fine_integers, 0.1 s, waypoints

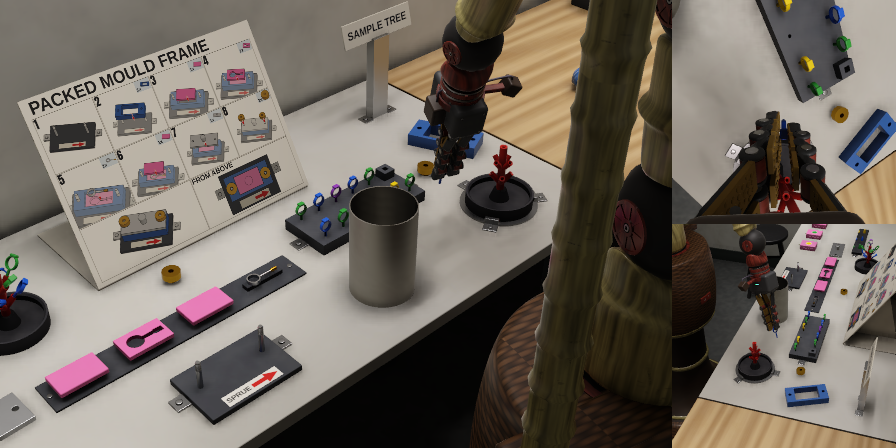R 585 -112 914, 33 -12 -93, 93 -14 35, 7. Camera -471 653 1739, 71 -38 -59, -48 -88 -1
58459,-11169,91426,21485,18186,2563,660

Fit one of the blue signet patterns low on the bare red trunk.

56323,-14095,91723,21789,15994,3172,43
